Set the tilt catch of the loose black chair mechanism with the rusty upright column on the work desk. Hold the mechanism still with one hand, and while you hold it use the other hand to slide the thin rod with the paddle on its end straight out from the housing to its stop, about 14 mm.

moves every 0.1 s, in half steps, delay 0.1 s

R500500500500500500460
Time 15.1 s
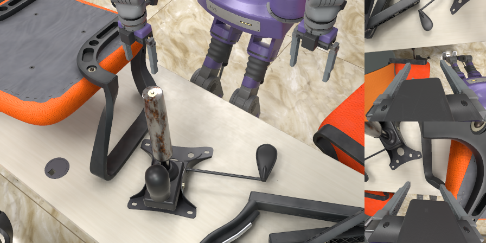C552 R458732483500600500423500564080e487670582 L564723458500600500423500564080e567650562

R510506498496500501460 L496508500498498501500
R526516494491498506460 L488520498493494503500
R542526487487498510473 L479534496487490505500
R558538483482498514500 L470548495484488509500
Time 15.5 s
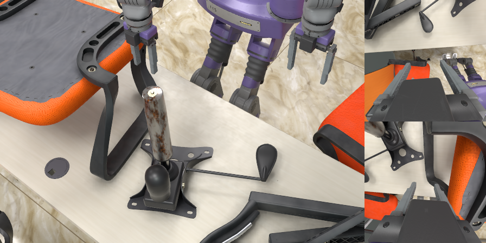C552 R461735482497600496422501563041e488668584 L562726458499600496421501561080e567650563

R570548476477496518500 L465560493482484509500
R579556471473494519500 L462568492478482511500
R581560465471494520500 L459570489477482512500
R578564464471496520500 L459570489477482512500
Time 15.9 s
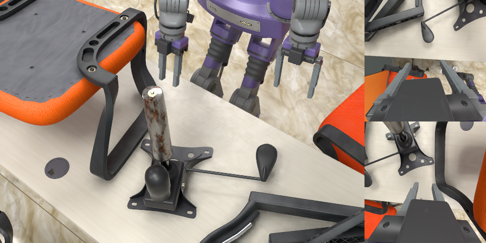C552 R477746476484596477420501560036e495662590 L554740456493598481414503551080e567649567

R572568458471496520500 L461572483477480512500
R562570451471494520500 L462572481477480512500
R550574441471494520500 L465572477477480512500
R534576435471496520500 L469570476477482512500
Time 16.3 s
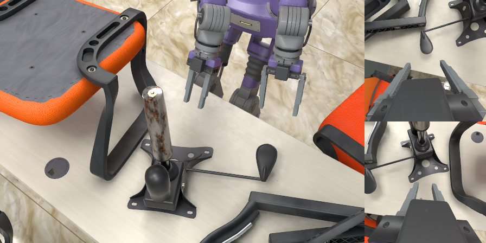C552 R492761466471585456418501557036e502664587 L546756453489592462407504537080e566649565

R516570433473496519500 L472564474478484511500
R499560438477496518500 L479554474482484509500
R487544451484496513500 L487542477486488508500
R485528467488498507500 L491528484490492506500
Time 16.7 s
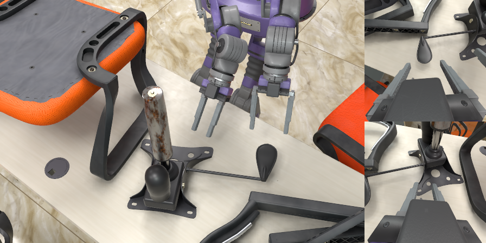C552 R494776452462571440416500554036e506675574 L540769447488584447403501524080e563652555

R489516483493500505500 L496516491
R495506493
L502500499500500500500
hold
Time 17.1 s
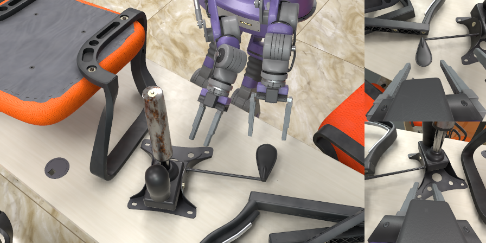C552 R493779449460567438416500554036e506680570 L540772445487582444402500522080e562654551

L500500500
R499506492 L499506492
R496514478 L499514481
R488526466 L499524470
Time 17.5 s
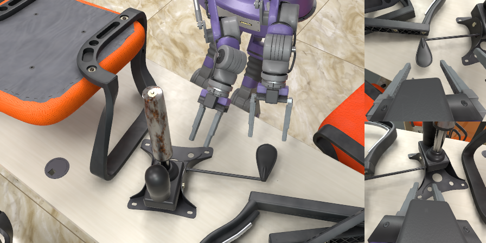C552 R492779448460567438416500554036e506681569 L540773444488582444402500522080e562654550

R482538460 L497534465
R481542463 L496542463
R484538470 L495544465
R487530479 L494540470
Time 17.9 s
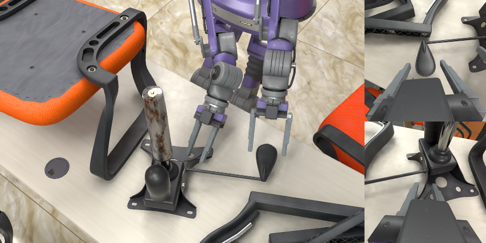C552 R489787439460567438416500554036e506690563 L539781436487582444402500522080e560659540

R490520487500498500470 L494536474500502500500
R494512491 L495528483
L497518488
L497510493
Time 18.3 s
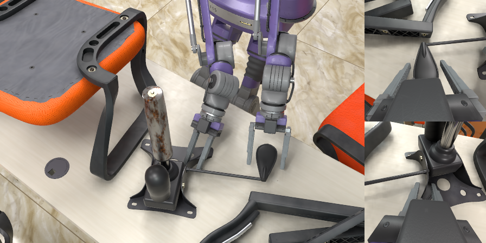C552 R487791437460567437415500553023e505695560 L538788431487582444403500522080e558665531

hold
hold
hold
hold
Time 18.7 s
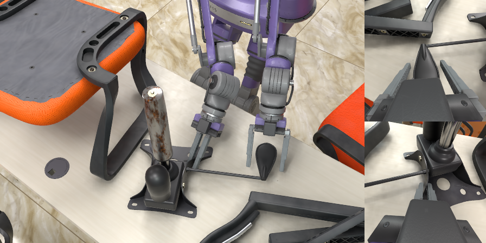C552 R487791437459567438417499555010e505696560 L538789431487582444403500522080e558666530

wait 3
R504498500
hold
hold
L500500500500500500460
hold
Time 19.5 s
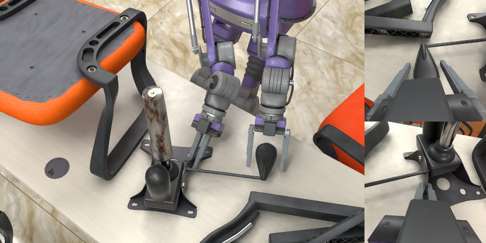C552 R487791437459567439417499555009e505696560 L538789431487582444403500522080e558666530

hold
hold
hold
hold
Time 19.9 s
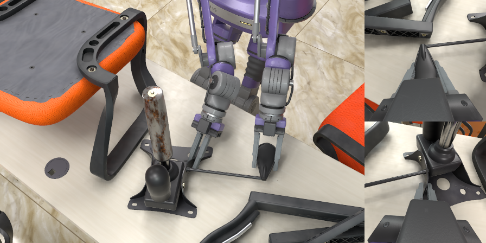C552 R487791437459567439417499555009e505696560 L538789431487582444403500523047e558666530

L503500501
L506500500
L510500498500500500490
L514500497
L517500495
L517500495
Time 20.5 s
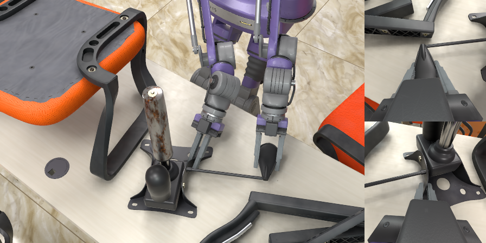C552 R487791437459567439417499555009e505696560 L539789430487582444403500523046e558666530

L517500495
L516500496
L512500497
L512500497
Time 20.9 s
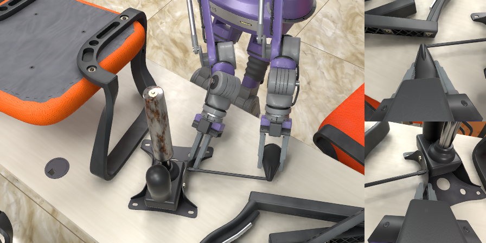C552 R487791437459567439417499555009e506696560 L541789430487582444403500523046e559666530

hold
hold
L508500499500498500531
L504500499
R498498501497496499518 L500500500
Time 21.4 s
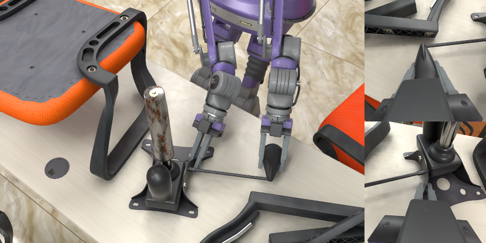C552 R487791437459567439417499555010e506696560 L542789430487582444403500523046e559666530

hold
hold
R499502498500496500500
R500500500 L501498502500500500503
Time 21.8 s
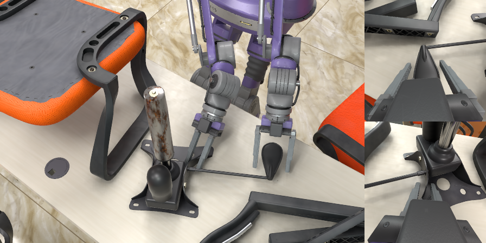C552 R487791437460567438416500554028e505695560 L542789430487582444402500522077e559666530

R502488506 L501488508
R504474511500500500540 L504476516
R508458520500500500540 L507458527
R509444533500500500540 L509442537
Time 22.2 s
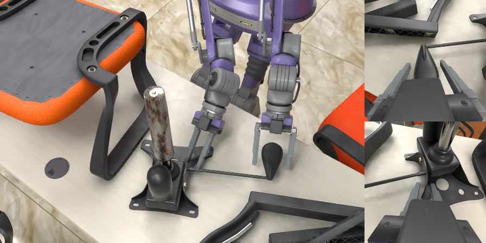C552 R488789438460567437416500554028e505693562 L542786432487582444402500522080e560664532

R508434551500500500540 L510424548
R506430562500500500535 L512414551
R503438561 L510420548
R501450556 L509434539
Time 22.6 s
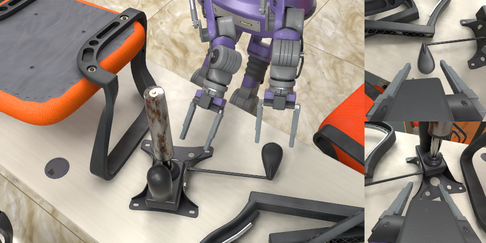C552 R489775448460567437415500553067e505678571 L544770441487582444402500522080e563654550

R501466540 L507452527
R500480526 L504468516
R499490513 L503484507
hold
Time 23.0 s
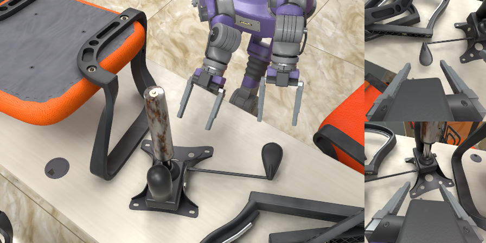C552 R490767458460567437415500553080e504669580 L546759448487582444402500522080e566650563

hold
hold
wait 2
R499502498
hold
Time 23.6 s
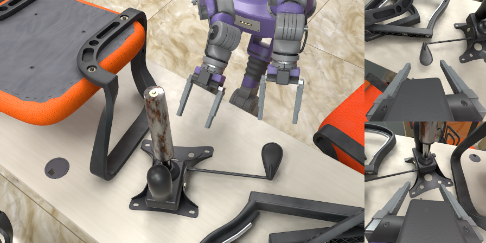C552 R489766458460567437416500554080e504669580 L546758448487582444402500522080e566649564

hold
hold
hold
hold
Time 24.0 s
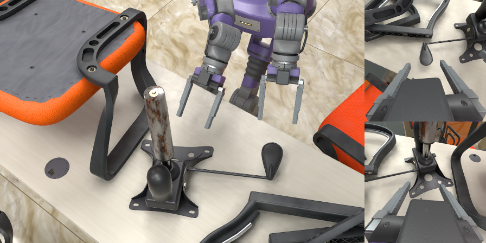C552 R489766458460567437416500554080e504669580 L546758448487582444402500522080e566649564

hold
hold
hold
hold
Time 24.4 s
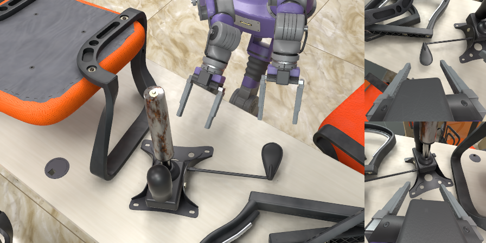C552 R489766458460567437416500554080e504669580 L546758448487582444402500522080e566649564

done
